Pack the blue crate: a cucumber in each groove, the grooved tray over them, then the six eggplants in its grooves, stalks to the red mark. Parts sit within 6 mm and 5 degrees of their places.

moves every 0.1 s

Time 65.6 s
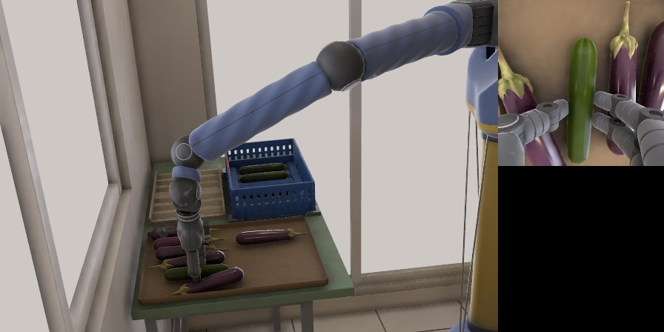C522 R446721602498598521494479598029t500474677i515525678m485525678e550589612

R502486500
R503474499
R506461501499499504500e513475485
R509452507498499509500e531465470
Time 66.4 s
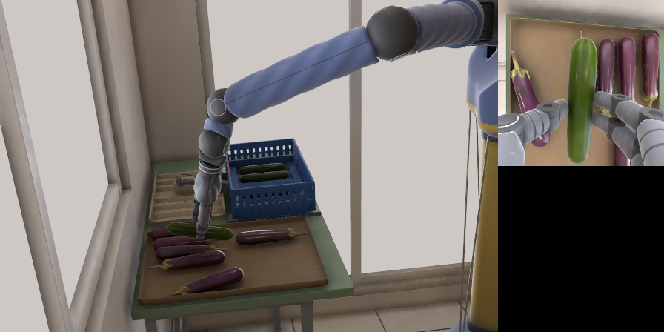C522 R452692613473595515497484599029t500474677i515525678m485525678e575567590

R519474547498499517500e542496474
R520477550497499517500e535498480
R521480552497499517500e528505484
R522483553498499516500e522510487
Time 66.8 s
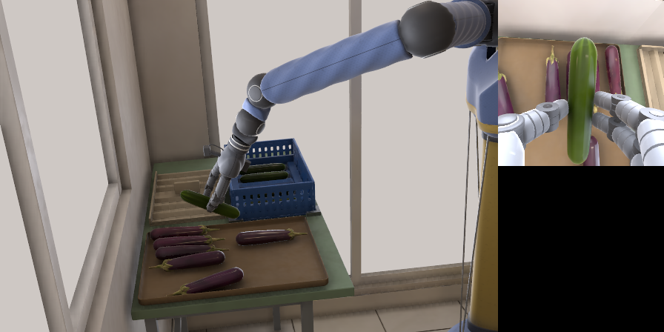C522 R460683634450586509499489599029t500474677i515525678m485525678e592564581

R522487553498499514500e513510492
R521489553498499512500e503510497
R521491554498499509500e491509503
R520492554498499506500e483503508
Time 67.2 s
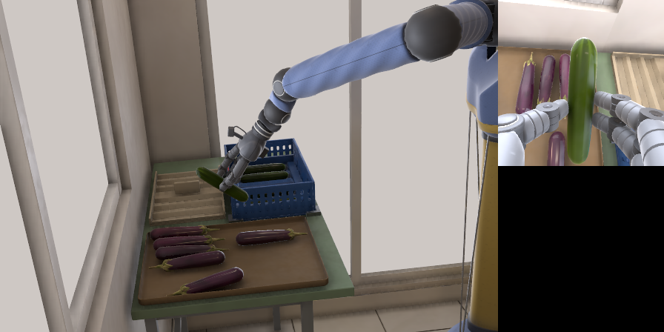C522 R468679656437578505498492600029t500474677i515525678m485525678e595567579

R520493555499499502500e472498515
R520494554499499499500e463493522
R519495553499498495500e456487529
R519496554499498492500e450482537
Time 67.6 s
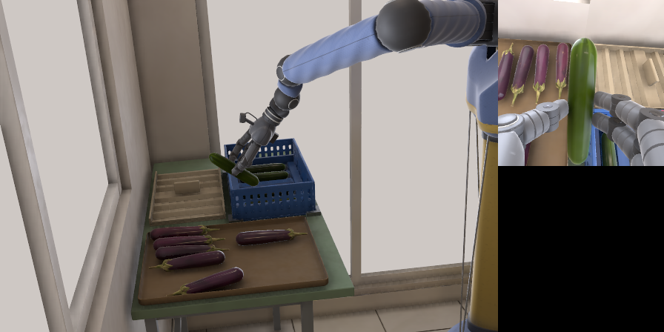C522 R476678679439579502496494600029t500474677i515525678m485525678e581562587

R519497554499499489500e448480543
R519499554499499486500e448481547
R518500554500498484500e450486549
R518501554500498483500e452491551
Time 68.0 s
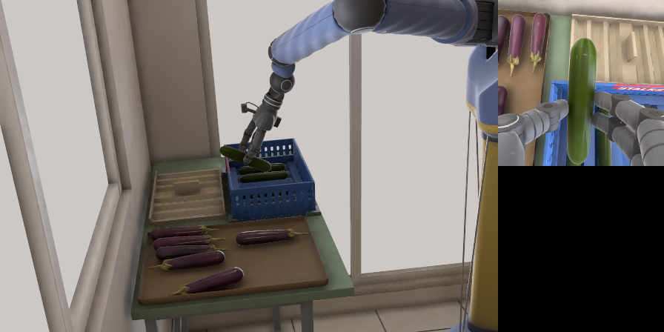C522 R484678702456590501493495600029t500474677i515525678m485525678e560554606

R518503553500499482500e455496552
R517506552500499481500
R517509552500499481500
R517512551500500481500
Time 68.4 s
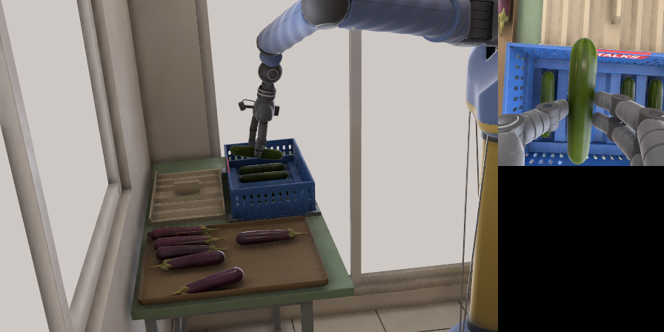C522 R492683724481598500491498600029t500474677i515525678m485525678e543554627

R515517547500500483500
R513524541500500486500
R509531527500500490500t500507498m500493498
R505537511
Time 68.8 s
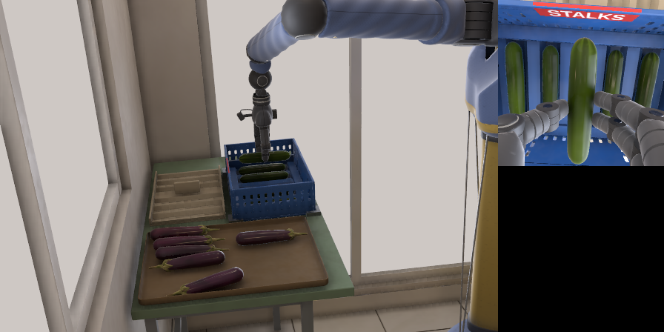C522 R497693739499600500491500600029t500474677i515525678m485525678e531563644

R503538502
R502535500
R502522500
hold
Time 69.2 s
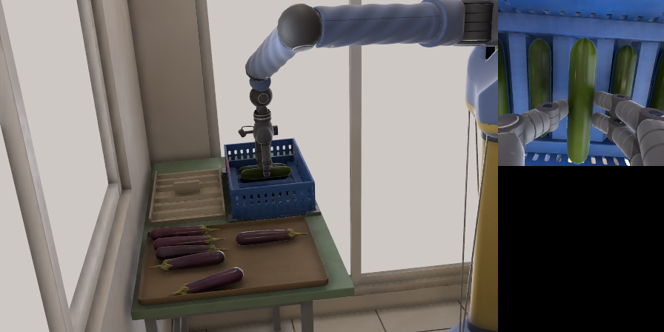C522 R497708739500600500491500600029t500473677i515525678m485525678e529570647

R501499501
hold
hold
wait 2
R500498500
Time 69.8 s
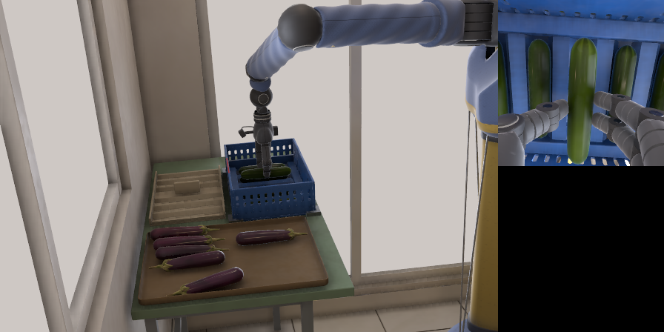C522 R497708739500600500491500600029t500473677i515525678m485525678e529571647

hold
hold
R501506501
R500514500e496507507
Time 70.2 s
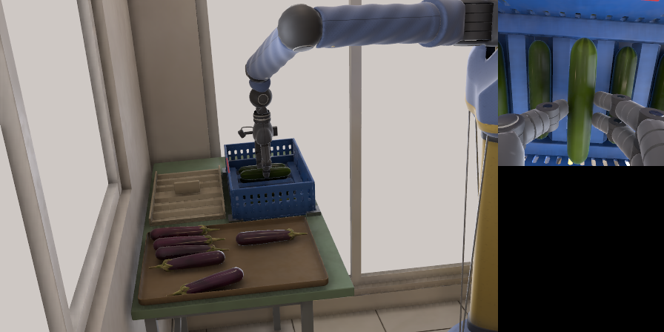C522 R497709739500600500491500600029t500473677i515525678m485525678e528571647

R500518500
R501517500
R501513501
R501509500500500500500
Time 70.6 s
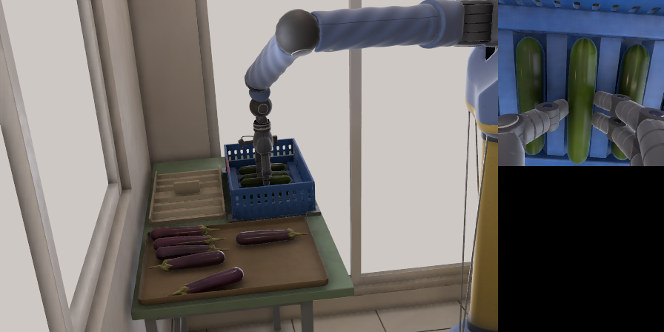C522 R496717739500600500491500600029t500473677i515525678m485525678e527574650

R501504500
hold
hold
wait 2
Rt500505498i500495498m500495498
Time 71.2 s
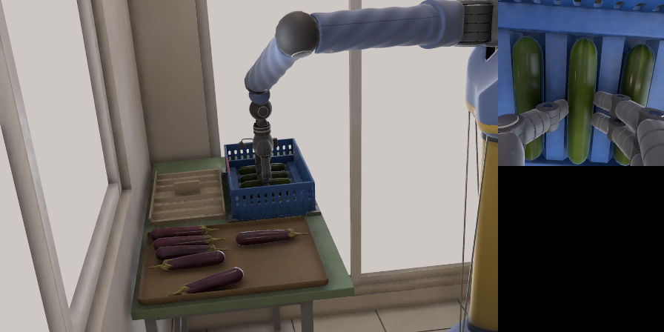C522 R496719739500600500491500600029t500473677i515525678m485525678e527575650

Rt500502499i500498499m500498499
Rt500499500i500501500m500501500
Rt500498500i500503500m500503500
Rt500497500i500504500m500504500
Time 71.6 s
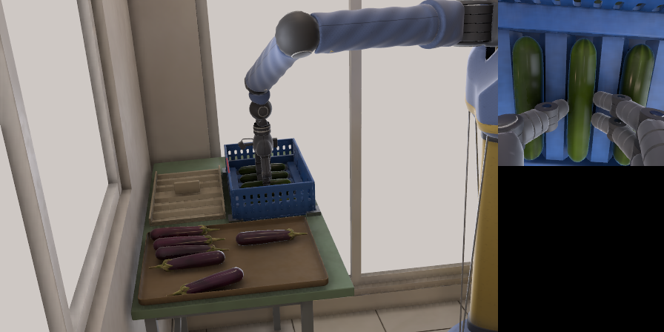C522 R496719739500600500491500600031t500472677i515526678m485526678e527575650

Rt500496500i500504500m500504500
Rt500498500i500503500m500503500
Rm500502500
R501496501m500501500
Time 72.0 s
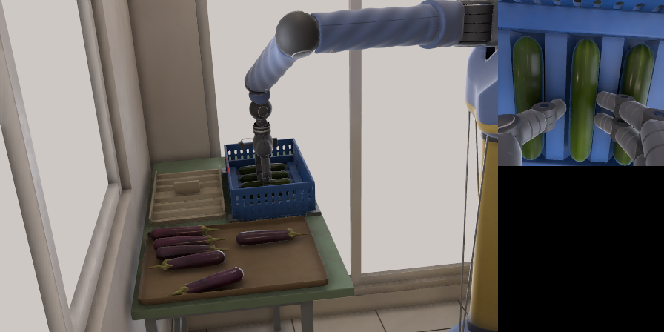C522 R496719739500600500491500600038t500469677i515530678m485530678e527575650

R501485501
R500472501500500502500
R495463500499500509500
R490461499498500515500i500499500m500499500
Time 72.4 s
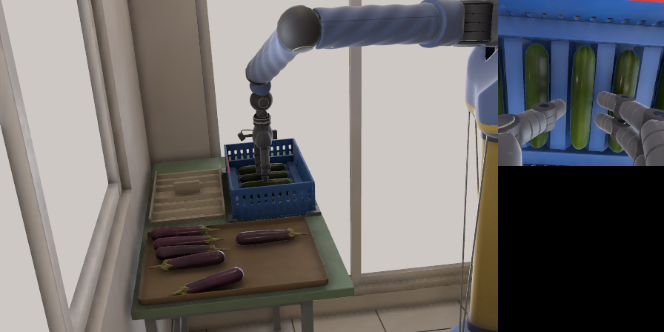C522 R495709739495600500491500600038t500469677i515530678m485530678e529570647

R484465500498500517500t500504499i500497499m500497499
R480471500498500517500t500504500i500496500m500496500
R476477500498500518500t500505500i500495500m500495500
R474480500498500518500t500502500i500498500m500498500
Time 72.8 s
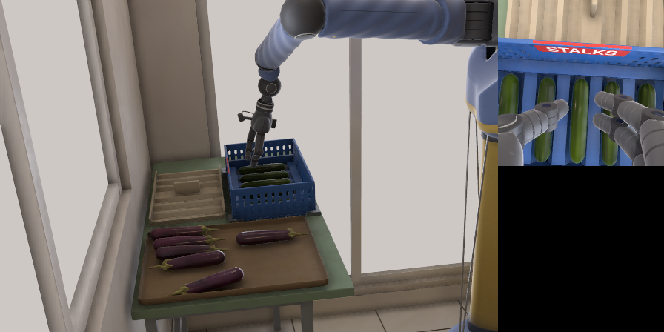C522 R486696738470595498491500600031t500473676i515526678m485527678e530562646

R471482499498500518500t500502500i500497500m500497500e497491511
R468483499498500519500t500502500e496493512
R462485499498500518500t500505499i500496499m500496499e495497513
R456488499498499516500t500501500i500499500m500499500e495501511
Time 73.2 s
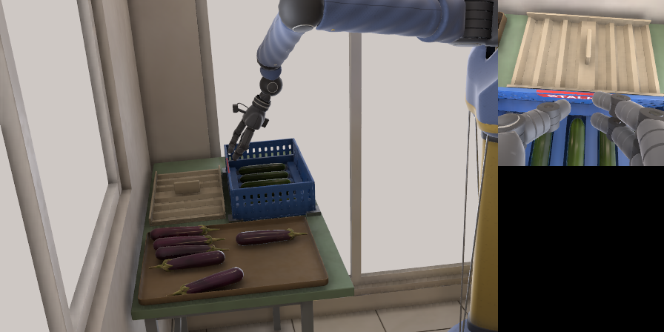C522 R470689738447584495491500600025t500476676i515524678m485524678e530558649

R452491498499499512500e495505509
R450494498500500508500e496507506
R449498498500500503500e495509508
R450502498500500499500e493513511
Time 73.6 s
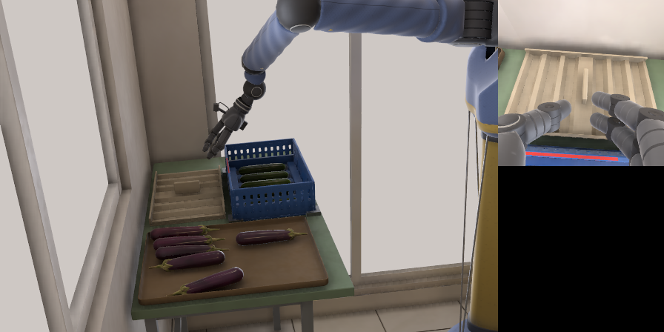C522 R449687737438578494490500599025t500476676i515523678m485523678e528559652

R451508498500500497500e492514514
R455514499501500496500
R467520499501500497500
R481521500501500498500
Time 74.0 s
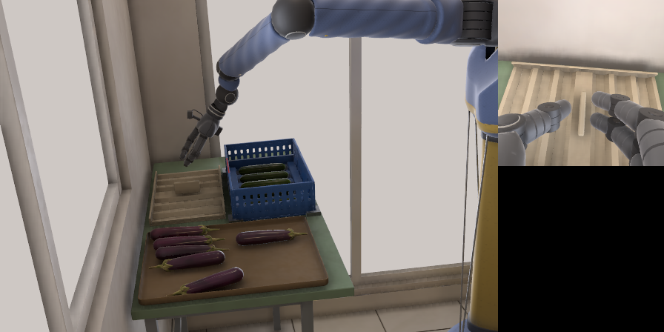C522 R430694736442581494489500599025t500476676i515523678m485523678e525565658

R493513500
hold
hold
hold
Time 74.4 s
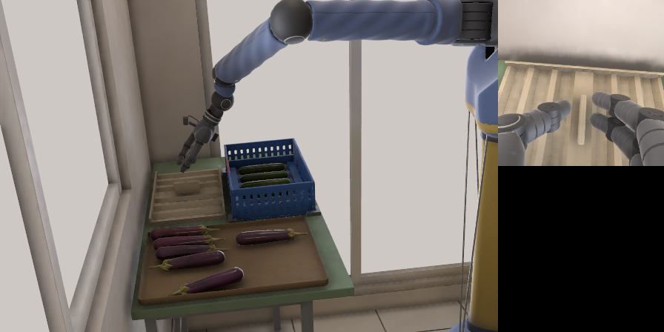C522 R427697736443582494489500599025t500476676i515523678m485523678e524567659

R501499501
hold
R501500502
hold
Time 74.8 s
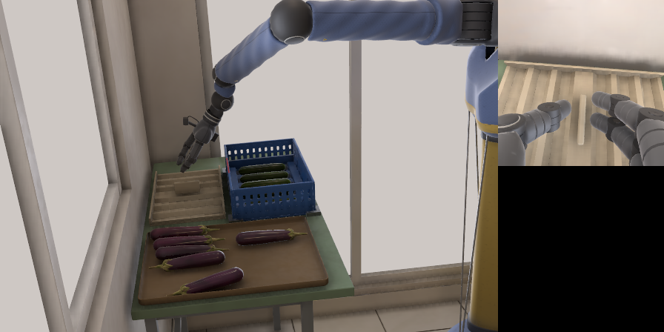C522 R427698736443582494489500599025t500476676i515523678m485523678e524568659

hold
hold
R502507503
R502516504500501500500
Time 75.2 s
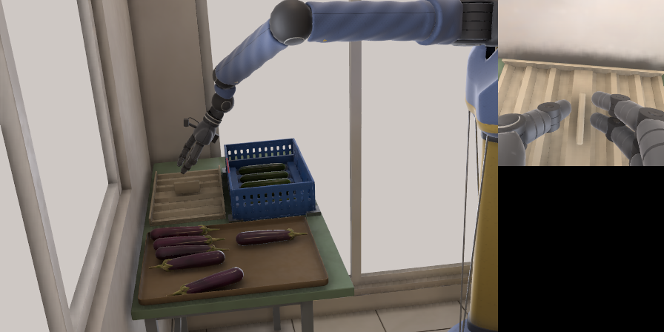C522 R428699737443582494489499599025t500476676i515523678m485523678e524569660

R502523505e494514514
R502526502
R503526502
R503523501
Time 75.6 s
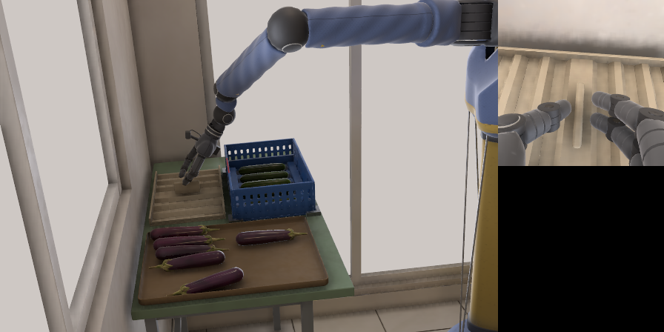C522 R428711738443582495490500599025t500476676i515523678m485523678e522574664

R502517500
R502512500
R502505500
hold
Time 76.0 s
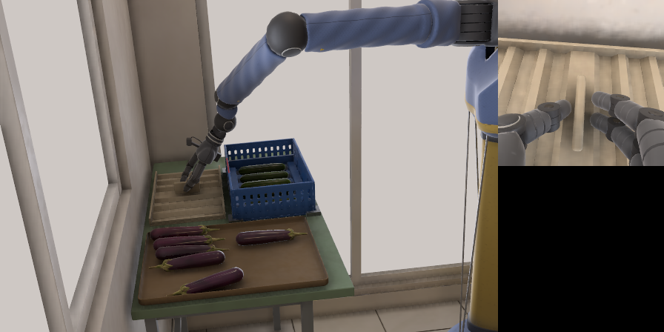C522 R428717738443582495490499599025t500476676i515523678m485523678e521577665

hold
Rt500504500i500495500m500495500
hold
Rt500504500m500495500
Rt500504500i500495500m500495500
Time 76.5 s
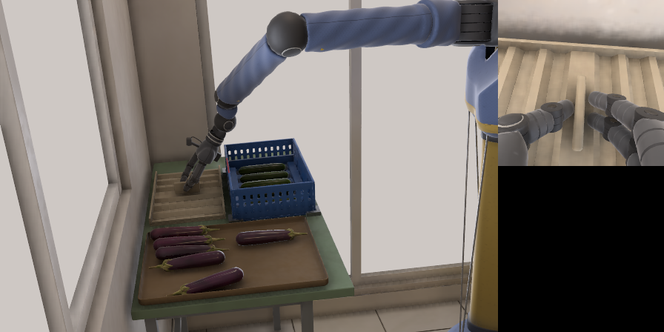C522 R428717738443582495490499599016t500480676i515519678m485519678e521577665

Rt500504500i500495500m500495500
Rt500504500i500495500m500495500
Rt500499500i500495500m500495500
Ri500499500m500498500
Rt500505498i500497498m500497498
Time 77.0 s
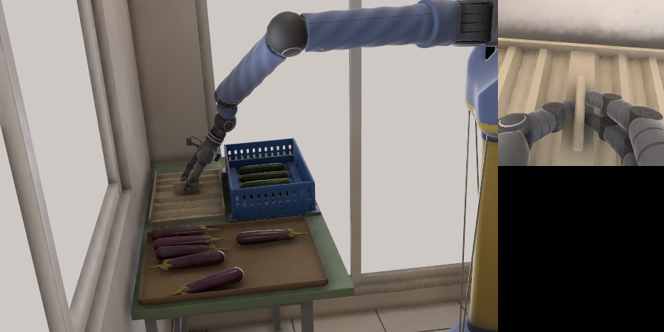C522 R428717738443582495490499599010t500481677i515514678m485514678e521577665

Rt500512496i500494497m500495497
Rt500516494i500491496m500492496
Rt500513495
Ri500490496m500491497
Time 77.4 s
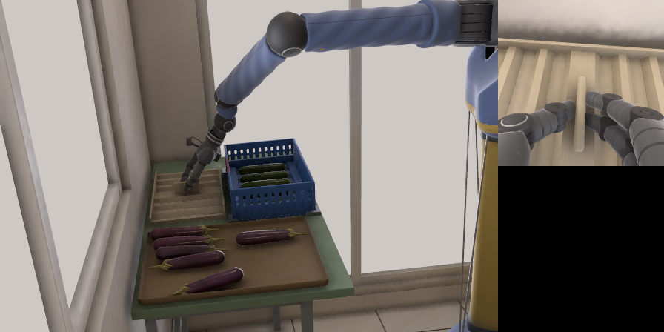C522 R428717738443582495490499600007t500484676i515514678m485514677e521577665

hold
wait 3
R502497500
hold
R502497500
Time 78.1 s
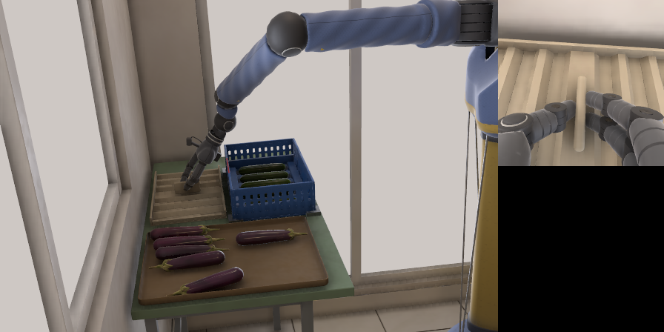C522 R428717738443582495490499599007t500484676i515514677m485514678e522577665

hold
hold
R502491501
R502482501e500494502
R502471500e501487500
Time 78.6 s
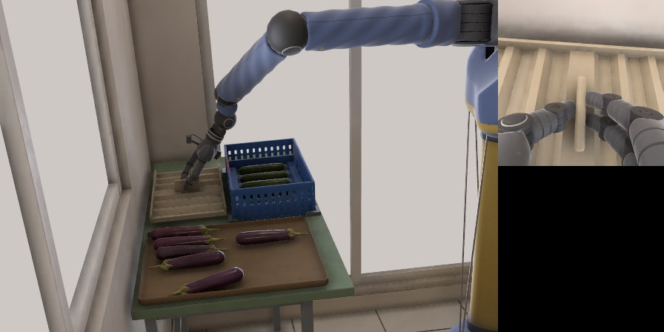C522 R428715738443582495490499599007t500484676i515514677m485514678e522575664

R501462500e502487496
R501455500e503484495
R502453501
R502454501
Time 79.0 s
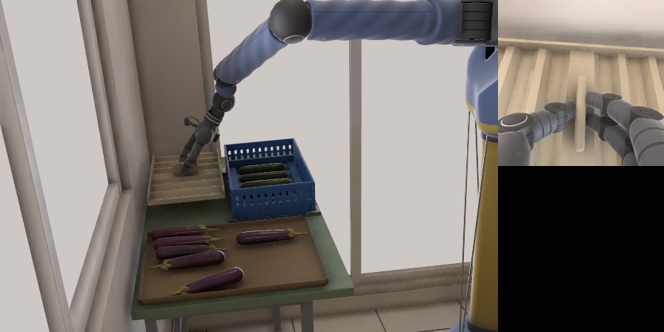C522 R428699738443582495490499600007t500484676i515514677m485514678e524566659

R505457502
R514463501
R525471502
R535478502
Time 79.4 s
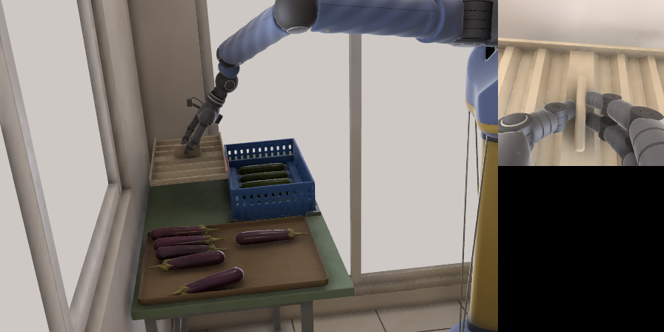C522 R432682738443582495490499600007t500484676i515514677m485514678e528559654

R543484502e505489493
R547490502
R549495502
R550499503
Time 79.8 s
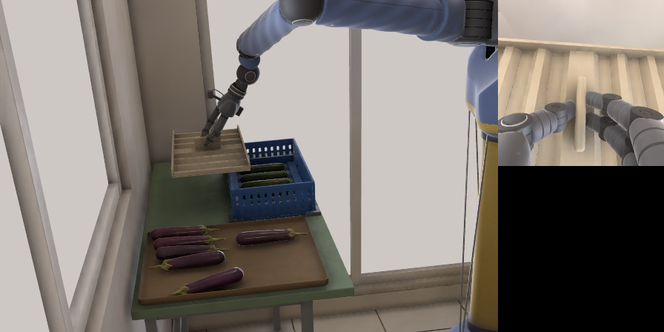C522 R453676738442582495490499600007t500484676i515513677m485514678e531554649

R550501502
R549503502e500497502
R549505502e499496505
R550506503
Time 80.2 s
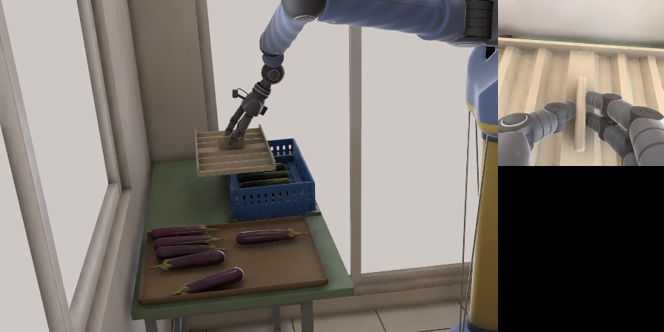C522 R473678738442582495490499600007t500484676i515513677m485514678e532552648

R549507502
R546508502
R542508502
R533507502
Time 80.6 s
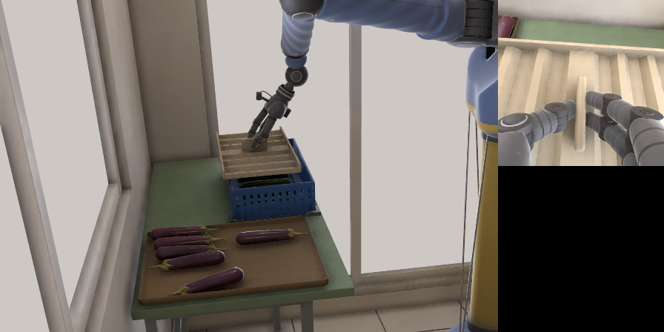C522 R492681739442582495490499600007t500484676i515513677m485514678e531551652

R523506501
R513503501
hold
hold
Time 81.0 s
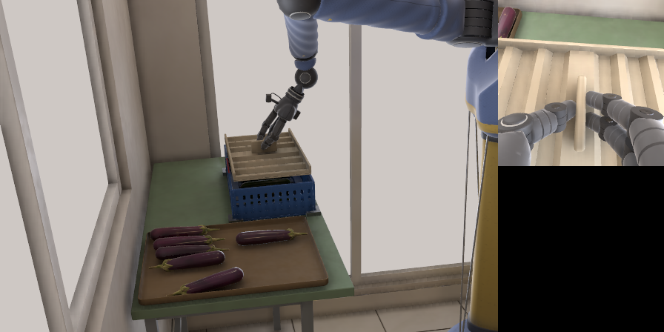C522 R498683739443582495490499600007t500484676i515514677m485514678e529551654

hold
R500500500500501499500
R499503500501502498500
R500506500
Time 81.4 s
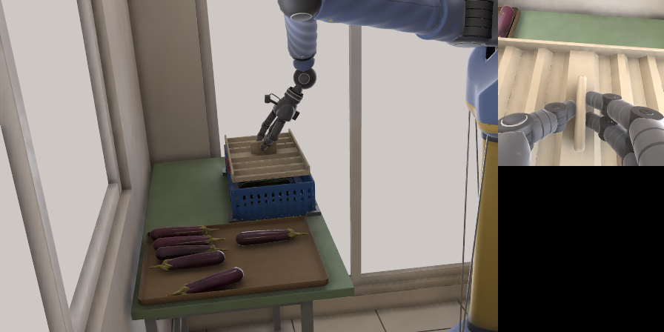C522 R497684739444583496491499600007t500484676i515514677m485514678e530552652

R501510501
R502513502
R502516502i500491497m500490496
R501517501
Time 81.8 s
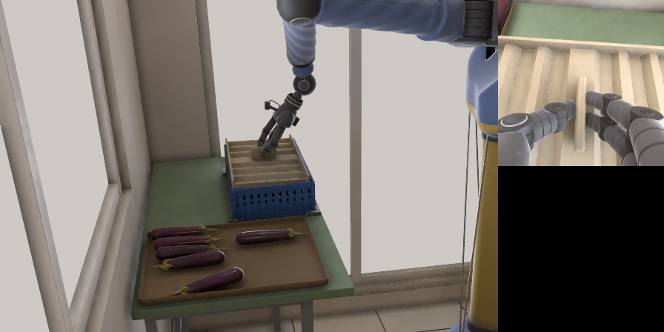C522 R498690739444583497492499600007t500484676i515513677m485514678e529556653

R500518499
R500519500
R499518500
R499516500
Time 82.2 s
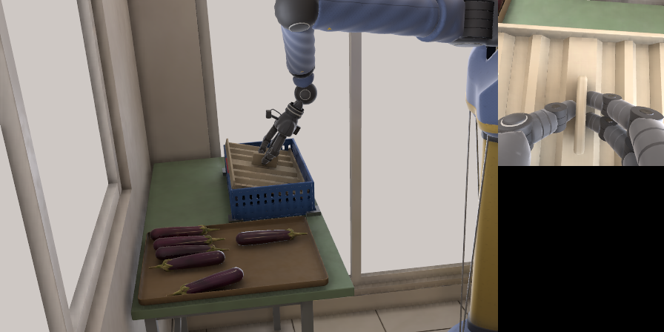C522 R498698739444583497492499600006t500484676i515513677m485513677e527560656

R500516500
R499513500
R501505501
hold
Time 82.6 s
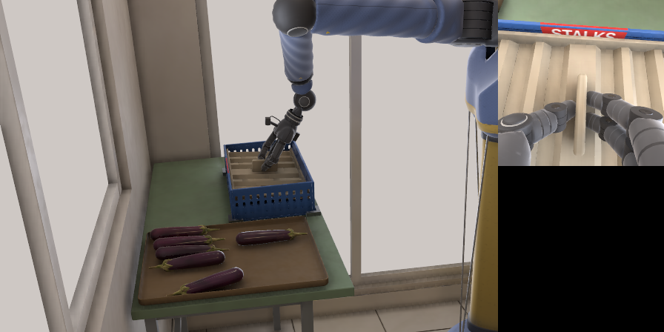C522 R497703739445583497492498600007t500484676i515514678m485513677e526563657

hold
R502498501
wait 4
R501499501
hold
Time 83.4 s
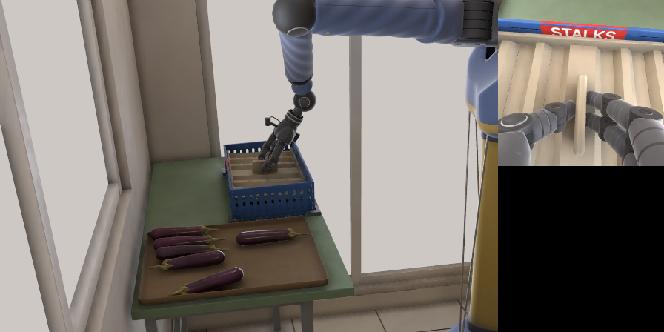C522 R497704739445583497492498600007t500484676i515513678m485513677e526563657

hold
hold
R501500501500500499500
R501502501500500497500
R501502501500500497500
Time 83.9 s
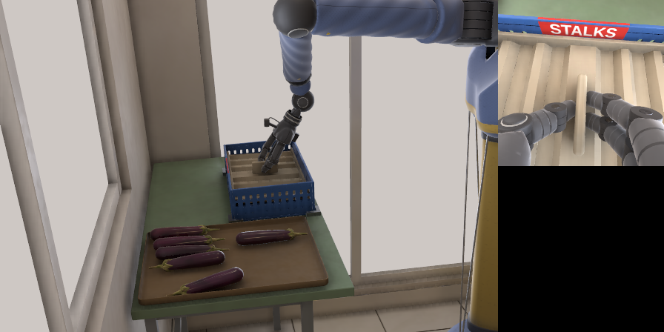C522 R497705739447585497492499600007t500484676i515514678m485513677e526563656

R501502501500500497500
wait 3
Rt500509496i500493497m500494498
Rt500503499i500498499m500498499
Rt500499500i500501500m500501500
Rt500498500i500502500m500502500
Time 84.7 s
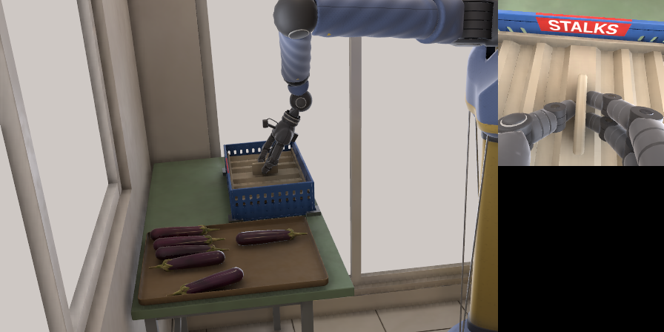C522 R497705739449586497492499600009t500483676i515514678m485514677e526564655

Rt500497500i500503500m500503500
R502499501500500500500t500496500i500504500m500504500
Rt500493500i500508500m500509501
Rt500495500m500510501
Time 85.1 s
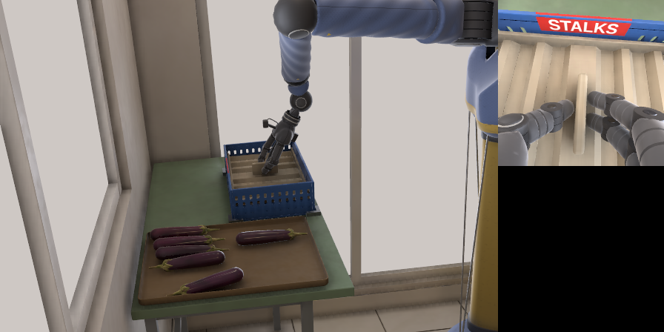C522 R497706739449586497492499600017t500478676i515519678m485517677e526564655

Rm500510501
Rm500508501
R501496501m500506501
R501483501
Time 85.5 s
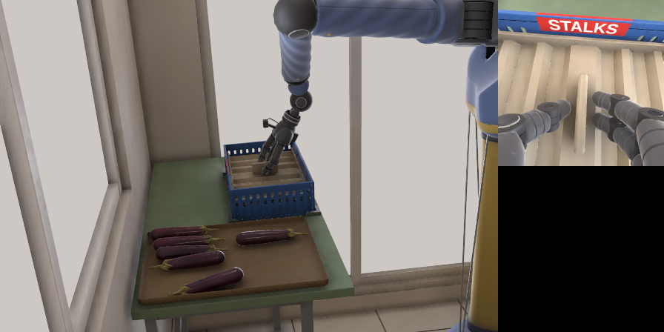C522 R497705739449586497492498600027t500475676i515523678m485525678e527563655

R501470500m500499500e505485495
R501464498m500496500
R502466495500500502500t500497500i500503500m500499500
R501475481499500505500
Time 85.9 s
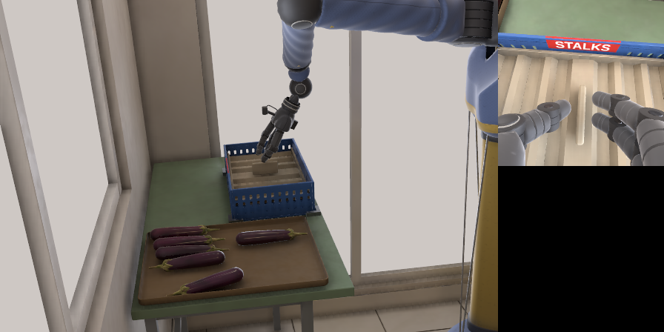C522 R497692738449586497492498600027t500475676i515524678m485525678e530556650

R500484467499500508500t500495500i500504500m500503500
R500489454498500510500i500504500m500503500
R501492447498499512500t500496500i500504500m500504500
R501494445499499512500t500496500i500504500m500504500
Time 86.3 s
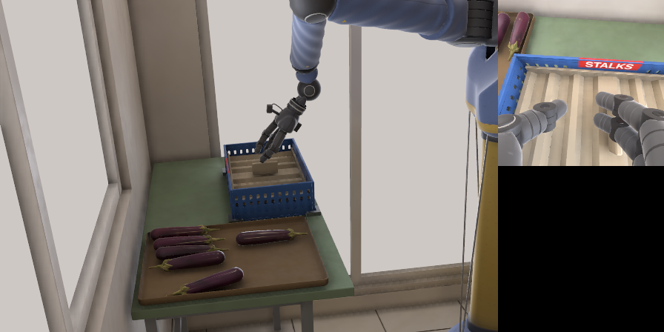C522 R496687720437578495491499600036t500470676i515529678m485529678e538551637

R501495445499500511500t500496500i500504500m500504500e535503445
R501497446499500507500t500496500i500504500m500504500
R500498447499499504500e546501443
R500500447500499499500e550495448
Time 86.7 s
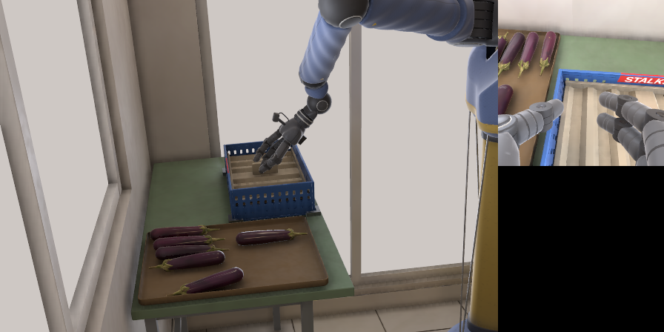C522 R496686696429570494491499600045t500465676i515533678m485533678e555551613

R499500446501500495500e554493451
R498502446502500490500e552490458
R498503446502500486500
R498508448502500482500
